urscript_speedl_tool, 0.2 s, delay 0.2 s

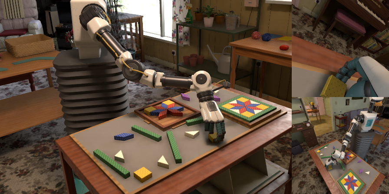R 242 620 990, 0 100 0, 25 0 -97, 42, tips 15 17 125, 24 74 126, 6 74 126, -10 40 66, -21 39 60. Base. Camera 656, -2 41 91, 100 5 0

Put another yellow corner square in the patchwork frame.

speedl(in_tool([-0.009, -0.064, -0.089, 0.00, 0.00, -0.09]), a=5)
rq_move(188)
set_thumb([-0.001, 0.006, -0.001])
set_index([0.002, -0.010, -0.002])
set_middle([0.000, -0.009, 0.003])
set_ring([0.000, 0.000, -0.013])
set_little([0.002, 0.000, -0.007])
set_base([0.000, 0.000, 0.00])
